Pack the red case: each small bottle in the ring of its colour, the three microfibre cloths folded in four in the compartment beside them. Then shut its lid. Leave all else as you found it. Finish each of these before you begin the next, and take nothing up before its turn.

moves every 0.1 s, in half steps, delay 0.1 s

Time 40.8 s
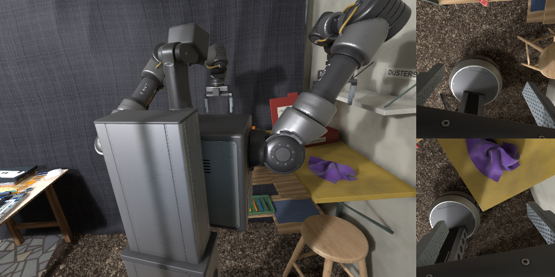C522 R614557453500600500596500471110e597490391 L509570513500600500596500471110e456503475

hold
B503500504
B512500513
B525501526
R499502512 L499504510 B537501538
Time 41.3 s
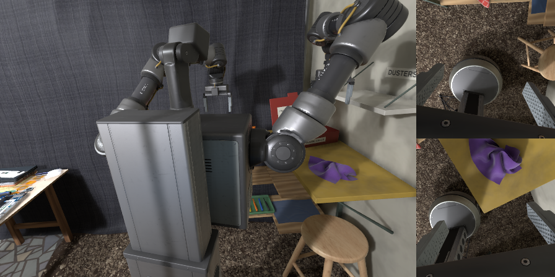C522 R613556458500600501596500473110e598490395 L506569516500600501596500473110e455503477

B547502549
L497504508 B555503558
L496500502 B562504566
R496498502 B566504569
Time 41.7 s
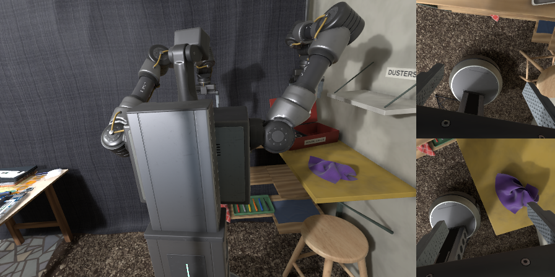C522 R604557500500600500599500488110e599490430 L490570541500600500599500488110e446503492

B567504570
B567504570
B563504564
B559502553
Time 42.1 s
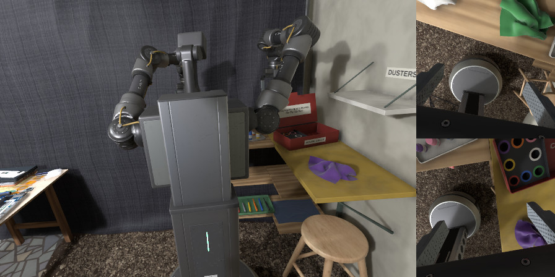C522 R584557551499600500600501509110e590489482 L464568567499600500600501509110e427503510

B549502552
B539503551
B526502533
R523502495 B514501513
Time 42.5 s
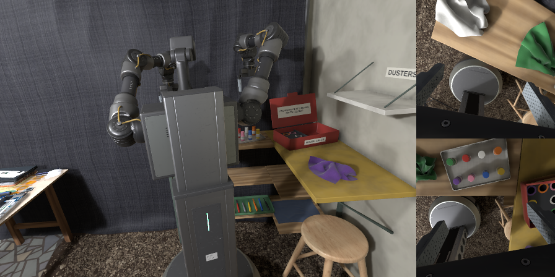C522 R556556585502600499597498523110e577489519 L434571584502600499597498523110e411503523

R547506479 L544486483
hold
hold
hold
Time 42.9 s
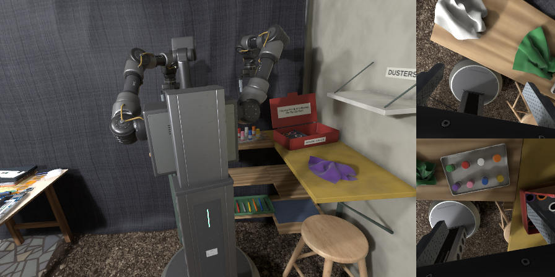C522 R563558585499600500597501523110e578490523 L441569584499600500597501523110e411502524

hold
hold
hold
hold
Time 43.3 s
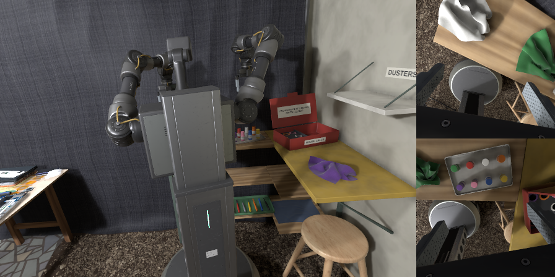C522 R558558588500600499597500524110e576490525 L436571586501600499597499524110e412503525

hold
hold
R495520507500500500494e510504497
R503544506502500500483e523510497
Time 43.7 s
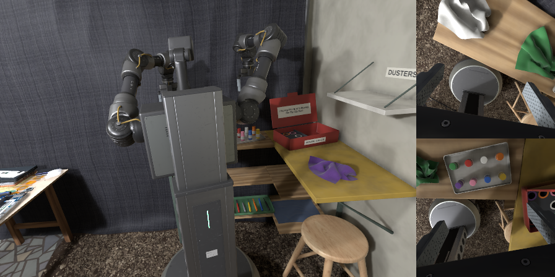C522 R559557586500600500597500523110e577490524 L437569584500600500597500524110e412503525

R506568499504502500500e540526501
R504582497506502501474
R500592500508500503500
R500594504508500503489
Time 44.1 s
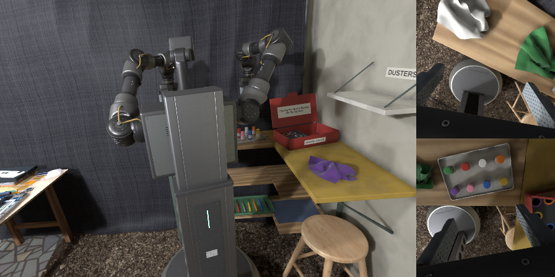C522 R560571586500600503597500523082e583495525 L438569584500600500597500523110e412503525

R500596502506502503500
R502594500506502501488 L502500500
R502594500508502501500
R502594502508500501489
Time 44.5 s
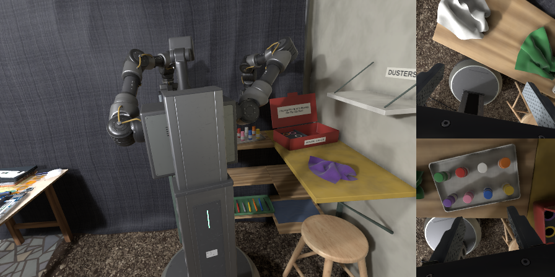C522 R560591587499600508598499522059e593505529 L438570584500600500597500523110e412503525

R500592502506500501500
R500592500506500501495
R500574500506502503500
R500554500
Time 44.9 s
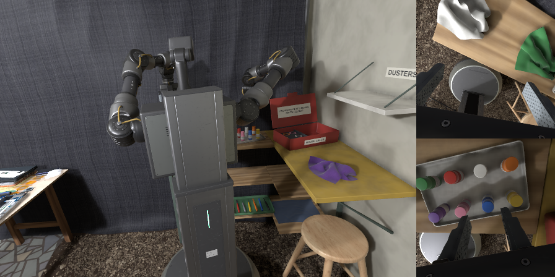C522 R560610587498599512598499522042e597514535 L438570584500600500597500523110e412503525

R500526500504500500500
R500510500
hold
hold
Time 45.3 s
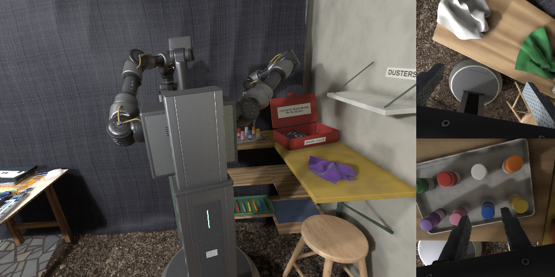C522 R560615587498599514598499521042e599519536 L438570584500600500597500523110e412503525

hold
R500508498500500500497
R502516496
R502528496498500502500
R504536497
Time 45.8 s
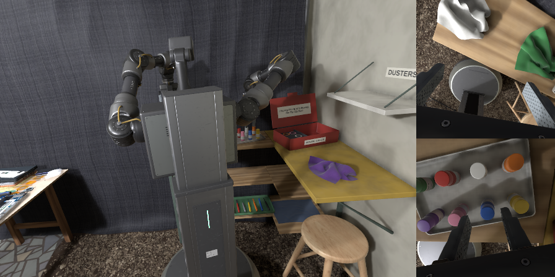C522 R560617587498599514598499521039e599520537 L438570584500600500597500523110e412503525

R502540498500500502497
R502536498
R500526500
R500518500
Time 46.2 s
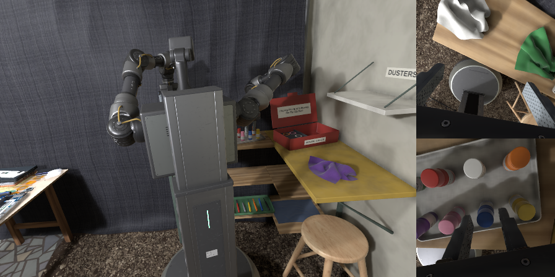C522 R561625586497599513598501521036e600524539 L438570584500600500597500523110e412503525

R498510500
hold
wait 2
R500498500500500500477
hold
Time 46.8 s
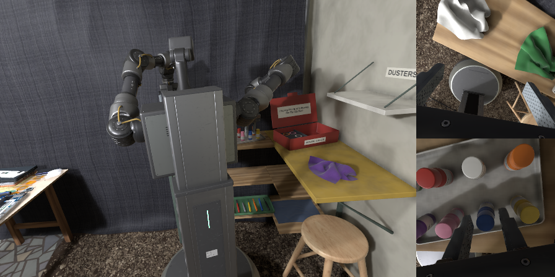C522 R561627586497599513598501521036e600525540 L438570584500600500597500523110e412503525

hold
hold
hold
hold
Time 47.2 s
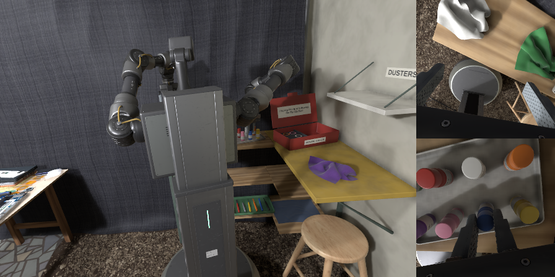C522 R561627586497599513598501521021e600525540 L438570584500600500597500523110e412503525

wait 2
R500482498
R500462498
R500436500
R498420500
R500412498
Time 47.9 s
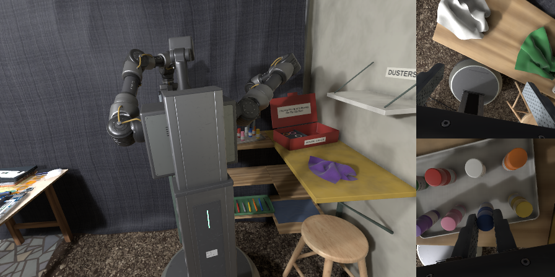C522 R561620586496599513598501521021e601522537 L438570584500600500597500523110e412503525

R507416493
R523440475
R540460454
R558482435
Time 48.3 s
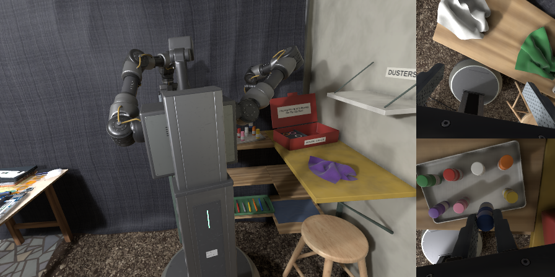C522 R563604584497599513598501521021e602514529 L437570584500600500597500523110e412503525

R567492426
R570498424e553526414
R570500424e536504406
R571500428e518484401
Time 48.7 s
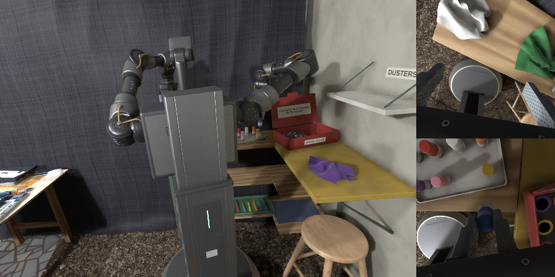C522 R575601570496599514598501521021e614520512 L438570584500600500597500523110e412503525

R577502433e516492403
R584502440
R589504444
R593506451
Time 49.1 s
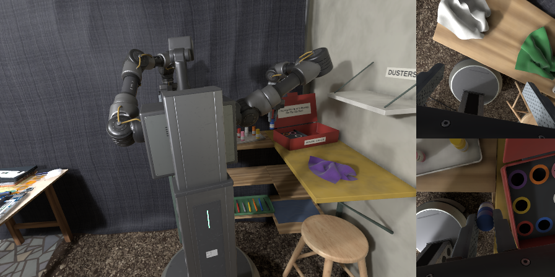C522 R591601557496599514598501521021e618520492 L437570584500600500597500524110e412503525

R594506453 L500500500
R596506457
R594504459
R579504465
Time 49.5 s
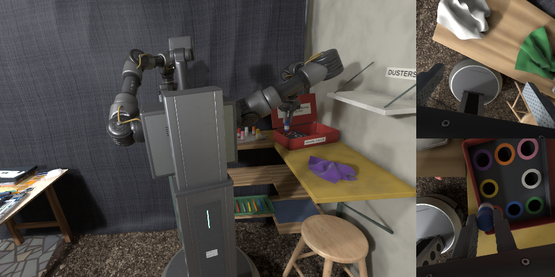C522 R610603547496599513598501521021e619521478 L438570584500600500597500523110e412503525

R555504474
R530502487
L498500500
hold
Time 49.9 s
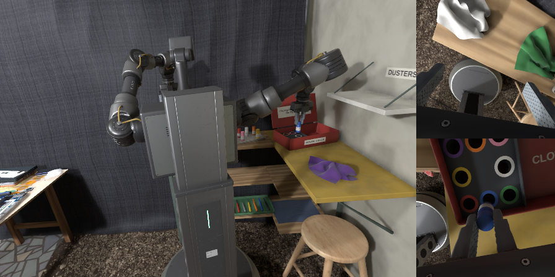C522 R622604542496599513598501521021e619521472 L438570584500600500597500523110e412503525

hold
hold
R500522500
R500544502
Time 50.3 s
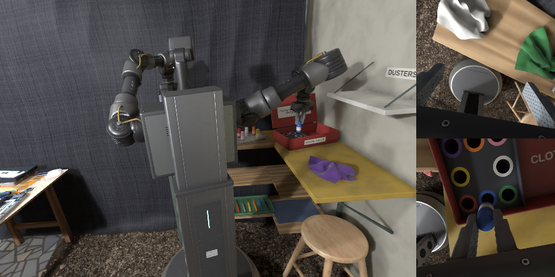C522 R622604542497599513598501521021e619521472 L438570584500600500597500523110e412503525

R500556504
R502552504
R500534502
hold
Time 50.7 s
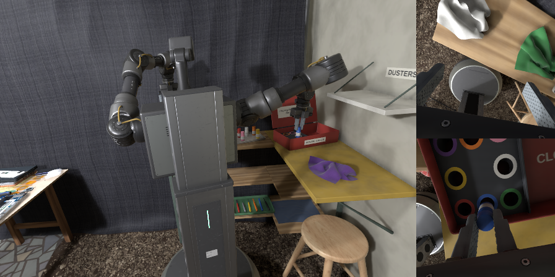C522 R622614543496599513598501521021e622526474 L438570584500600500597500523110e412503525

hold
hold
hold
R502504500
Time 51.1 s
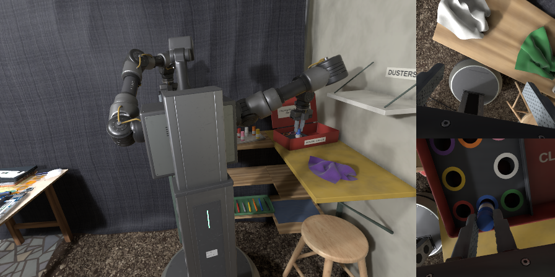C522 R622615543497599513598501521021e622527475 L438570584500600500597500523110e412503525

R500510500
R500518500
R500522500
R500526500
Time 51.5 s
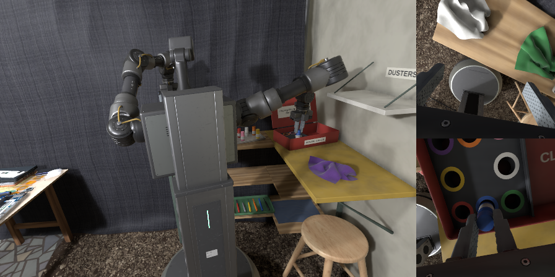C522 R622617543496599513598501521021e622528475 L438570584500600500597500523110e412503525

R500526500
R500526500
R500524500
R500520498
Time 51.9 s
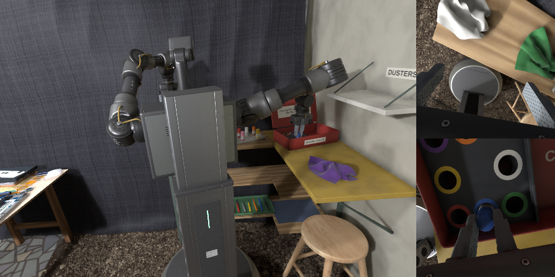C522 R622623543496599513598501521021e623530476 L438570584500600500597500523110e412503525

R500514500
R500508500
hold
hold
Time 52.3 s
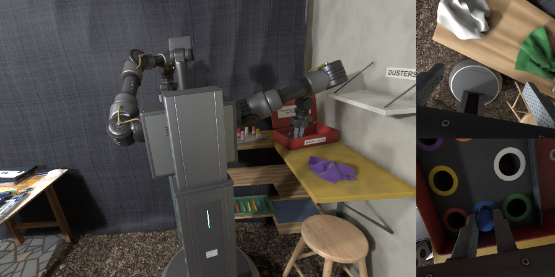C522 R623626543497599513598501521021e624532477 L438570584500600500597500523110e412503525

hold
R498500498500500500510
R498500498500500500505
hold
R500498500
hold
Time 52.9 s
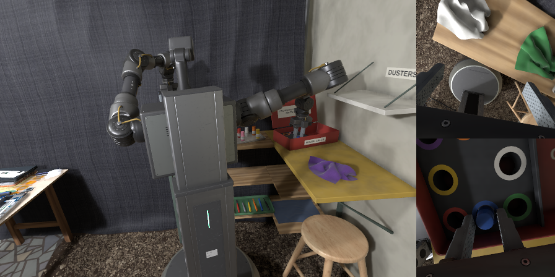C522 R622626543497599513598501521027e624532477 L438570584500600500597500523110e412503525

hold
hold
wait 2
R500486500
R500468500
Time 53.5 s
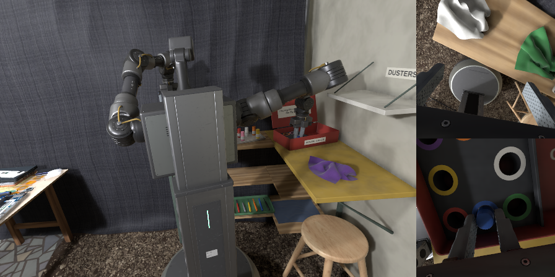C522 R622626543496599513598501521026e624532477 L438570584500600500597500523110e412503525

R500448500
R494440501
R471450509
R445468520500500500504
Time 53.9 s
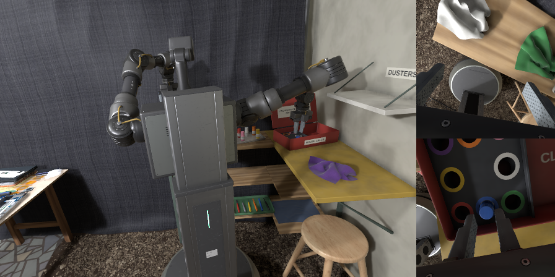C522 R622616543497599513598500521026e622528475 L438570584500600500597500523110e412503525

R422486529
R409494533500500500506
R401498536
R403500537500500500503
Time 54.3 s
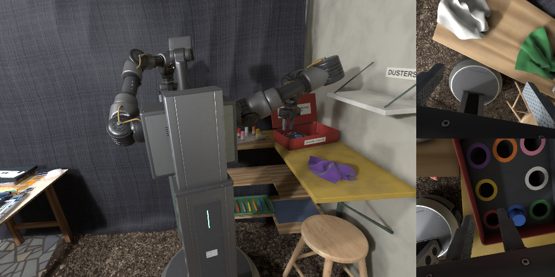C522 R606613549497599513598500521032e622527481 L438570584500600500597500524110e412503525

R403500537e494498580
R405502539e487492587
R408502543e483496593
R414504546e477494592
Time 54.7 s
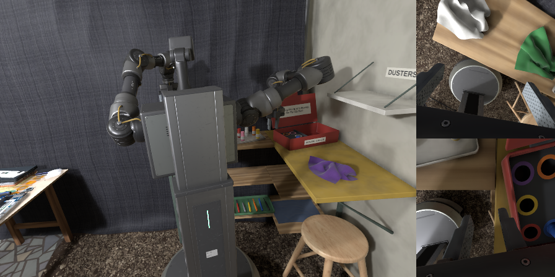C522 R586613556498599513598500521035e622528497 L438570584500600500597500523110e412503525

R417504552
R416506558
R414506562
R416508562
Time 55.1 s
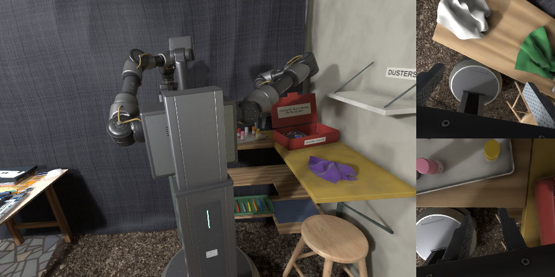C522 R569614567498599513598500521035e614523517 L438569584500600500597500523110e412503525

R416508564
R418508563
R431506552
R449504540
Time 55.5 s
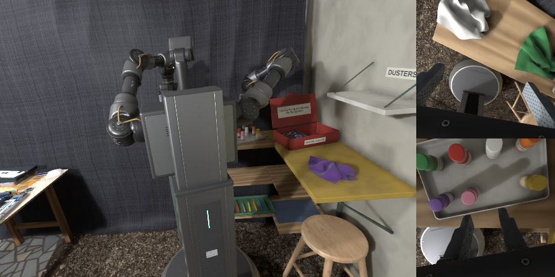C522 R552616579498599513598500521035e597515536 L438570584500600500597500523110e412503525

R473500523
R491498509
hold
hold
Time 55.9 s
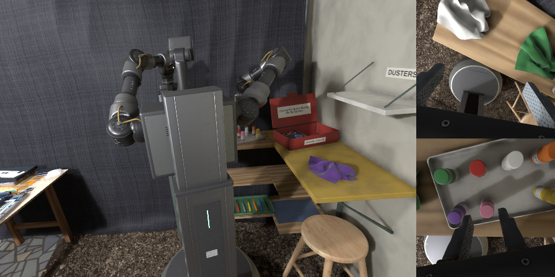C522 R547617583497599513598500521035e590514542 L438570584500600500597500523110e412503525

hold
hold
R500520500
R502540500
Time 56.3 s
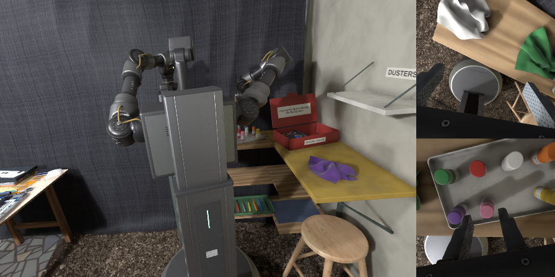C522 R547617584497599513598500521035e590514542 L438570584500600500597500523110e412503525

R502552500
R502548502
R500530500
hold
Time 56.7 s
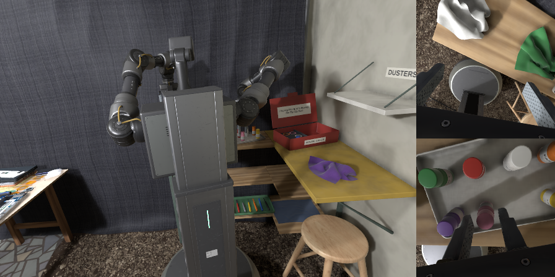C522 R548627584497599513598500521035e590519546 L438570584500600500597500523110e412503525

hold
hold
hold
R500500500500500500478
hold
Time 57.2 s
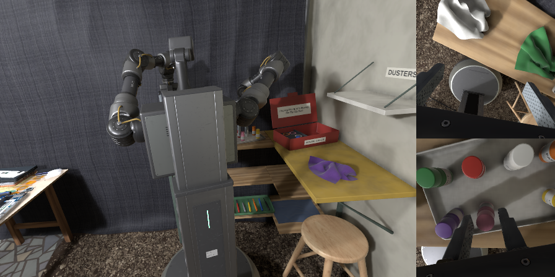C522 R548627584497599513598500521035e590520547 L438570584500600500597500523110e412503525

hold
hold
hold
hold
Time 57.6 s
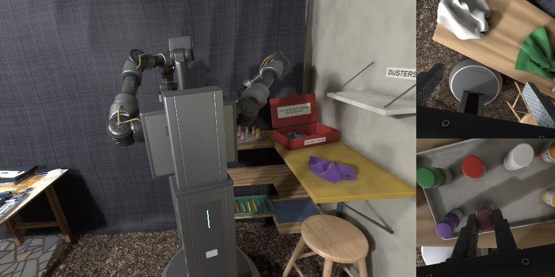C522 R548627584497599513598500521021e590520547 L438570584500600500597500523110e412503525

hold
R500500500500500500490
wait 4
R500480500
R500458500
R498430500
R498412498
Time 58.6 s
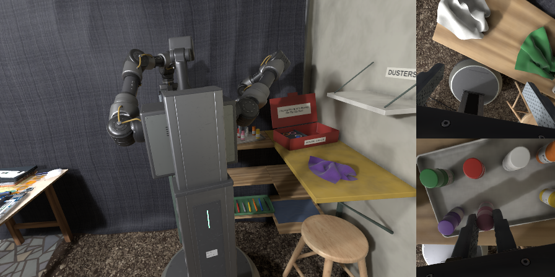C522 R548623584497599513598500521021e590517545 L438570584500600500597500523110e412503525

R502406496
R513416492
R542446473
R570476452
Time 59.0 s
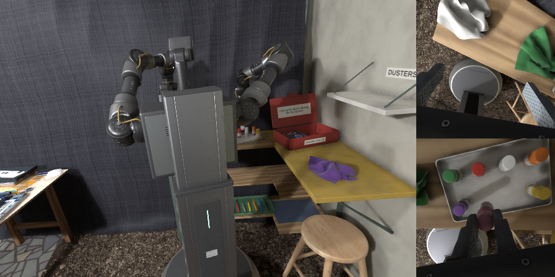C522 R548605583497599514598500521021e591508535 L438570584500600500597500524110e412503525

R588496438
R592500435
R592500435
R592500439e567548409
